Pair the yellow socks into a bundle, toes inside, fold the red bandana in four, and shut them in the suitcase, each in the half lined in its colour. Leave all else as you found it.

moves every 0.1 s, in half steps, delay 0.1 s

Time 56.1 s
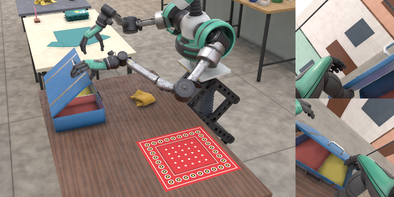C530 R424672681501600500405501468078t515500624i521593625m504593625r487594622l472595607e468663758 L412678611436573477569568524065t515493624i521413626m504413625r488413622l472411609e536690596

R524496537 L411444471499500504500
R511498515500500500500 L407454467496500510500t500497500
L404464464495500515500e446442538
L407476464496500517500
L414482468494500519500
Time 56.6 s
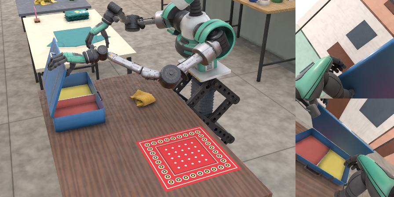C530 R428671687499600499405499468078t515500624i521593625m504593625r487594622l472595607e472664768 L387664602430567475563574523064t515492624i521413626m504413625r488413622l472411609e517672605

L429494475493500518500
L446496483494500513500
L468488491498500509500
L487472497499500504500
L509450502t500500501
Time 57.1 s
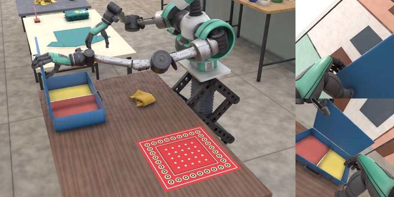C530 R428671687499600499405499468078t515500624i521593625m504593625r487594622l472595607e472664768 L375662598425560473557580520063t515491624i521413626m504413625r488413622l472411609e509663616

L532442509500500497500t500501500
L561460518504500490500
L583488524506500484500e545550433
L596520527508500478500t500501500e551554435
L600540525508500475500e551550444
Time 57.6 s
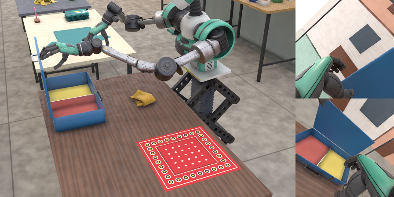C530 R428671687500600499405499468078t515500624i521593625m504593625r487594622l472595607e472664768 L390654602430567475563574523064t515492624i521413626m504413625r488413622l472411609e517670603

L599556523511500472500e551548454
R502502501 L598562519511500472500e550540461
R508512499 L596564517511500469500e549536465
R515524497501498498500 L596564517511498469500e546532471
R528540495 L596564517511498469500e545530473
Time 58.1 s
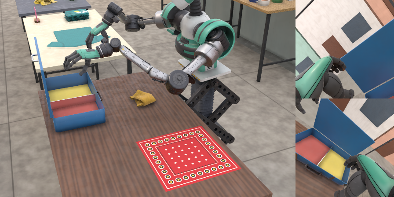C530 R430673687500600499405500468078t515500624i521593625m504593625r487594622l472595607e472665769 L415669608448583481578556528065t515493624i521413626m504413625r488413622l472411609e530681593

R534552495501498496500 L595564519511498469500e545526476
R541560493 L595564519511500469500
R542562494501500496500 L596564517512500471500
R543562493503500497500 L595564516512498471500
R542562494503498497500 L595564516511498469500
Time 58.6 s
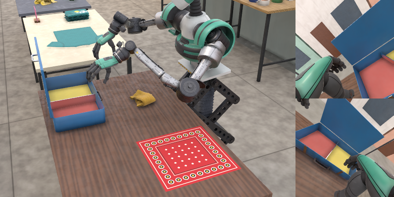C530 R439686686503600500406502467078t515500624i521593625m504593625r487594622l472595607e475669771 L437684612467593488588535532065t515493624i521413626m504413625r488413622l472411609e539686589

R541562493501498496500 L595564516511498469500
R542562494501498496500 L595566516511498469500
R542562494501500496500 L595566519512498471500e550516485
R542560491501498496500 L595564516512498471500
R539558492 L592562516511498469500
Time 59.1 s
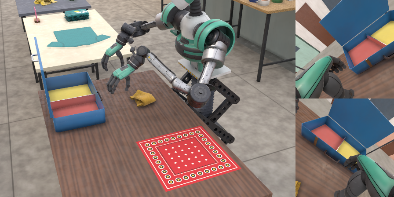C530 R450703684506600501406506466078t515500624i521593625m504593625r487594622l472595607e479676774 L464701617492600497593508535065t515493624i521413626m504413625r488413622l472411609e554692584

R538554493501498498500 L583558514511498472500
R530542496501500498500 L563546512508500478500
R520528499 L543532508505500485500
R508512499500500497500 L521514503
R503506500
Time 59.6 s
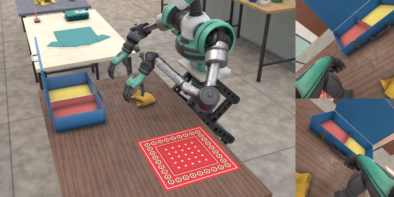C530 R457712683507600502406507465078t515500624i521593625m504593625r487594622l472595607e481680774 L478711620508600503593492536065t515493624i521413626m504413625r488413622l472411609e562694583

hold
hold
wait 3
L497502500
hold
hold
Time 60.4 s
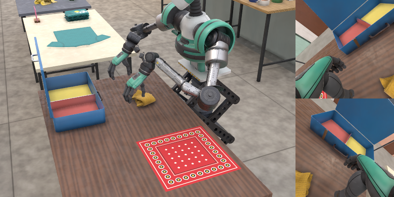C530 R457712683508600502407508465078t515500624i521593625m504593625r487594622l472595607e482680774 L478711620508600503593491536065t515493624i521413626m504413625r488413622l472411609e562694583

hold
Lt500501500i500499500m500501500
Lt500505501i499495501m500511498r500507499l500501501
Lt500511500i497488500m501534480r500527490l502517501
Lt500516499i495484498m502540461r502545466l506543488
Lt500514498i495487497m502529458r502538450l507549462
Li497493498r502518457l504529453
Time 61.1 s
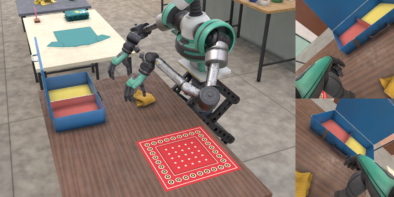C530 R457712683508600502407508465078t515500624i521593625m504593625r487594622l472595607e482680774 L478711620508600503593491536066t515507624i517399625m505452597r488451600l476443605e562694583

Ll501508466
Lm500501494
Lm500500495r500500498l501500497
Ll501500498
Ri499501500m500499500
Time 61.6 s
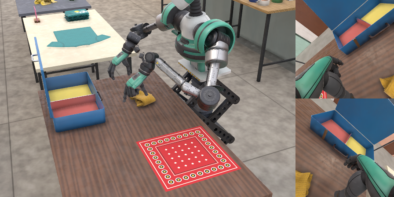C530 R457712683508600502407508465078t515500624i521593625m504593625r487594622l472595607e482680774 L478711620508600503593491536071t515512623i515394624m506457576r490460567l479462563e562694583

Rt500497500i498505500m500484496r500491499l501498501 L500500500l500500498
Rt500492500i496509500m501464482r501465489l503478503
Rt500490499i495509499m502455459r502449465l506452490
Rt500491499i496507498m502468456r503458451l507447463 Ll500499499
Rm501486469r502481460l503469452
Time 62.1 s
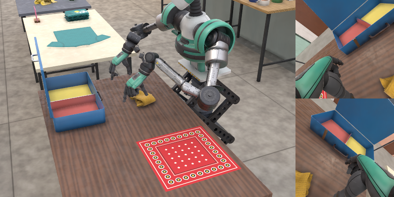C530 R457712683508600502407508465070t515491624i517603625m505550596r489549600l476558605e482680774 L478711620508600503593491536072t515512623i515394624m506457574r490460566l479462561e562694583

Rl501492464
Rm500500496l500501486
Rr500500495l501501495
Rr500500498l500500498
Rr500500498 B499502500
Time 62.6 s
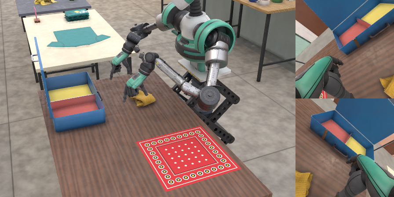C530 R457712683508600502407508465072t515488623i515606623m506544575r490540569l479538561e482680774 L478711620508600503593491536072t515512623i515394624m506457574r490460566l478461560e562694583

Rr500500499 B497505500
B495510500
Rl500501500 B493514500
B490519501
B488523501
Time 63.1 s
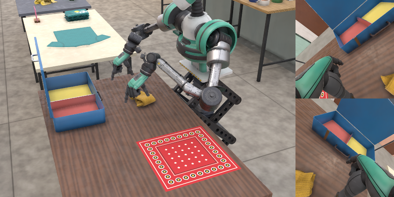C530 R460712680508600502407508465072t515488623i515606623m506544575r490540567l478539560e484680772 L481711618508600502593491536072t515512623i515394624m506457574r490460566l478461560e565694581

B486528501
R501498498 B484531500
B482535500
B480538501
B479542501
